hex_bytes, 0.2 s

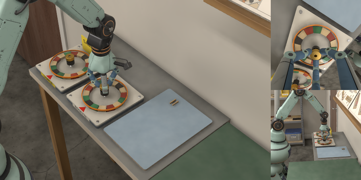R -111 932 991, 0 100 0, -79 0 -62, 25, tips 0 -21 146, 18 10 145, -18 11 146. Base. Camera 1002, 0 69 72, 100 1 0

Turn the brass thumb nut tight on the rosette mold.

7FF8008057FF800A1DED5800800800800800800800800800800800800
